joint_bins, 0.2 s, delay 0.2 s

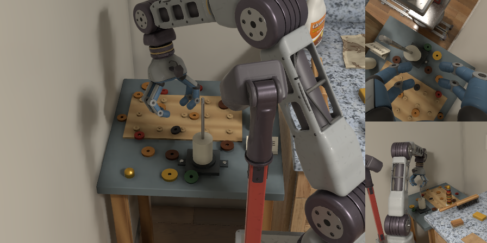R joints -48 28 90 5 83 -77, 631 379 156, -30 -20 -93, -55 83 0, 48, tips 18 -33 132, 18 31 131, -18 31 130, -18 -31 130. Torso joints 299. Camera -563 249 1118, 77 7 -64, 8 -100 -2

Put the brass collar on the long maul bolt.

120 131 134 124 123 120 97 128 127 127 128 129 128 128 129 128 128 127 128 128
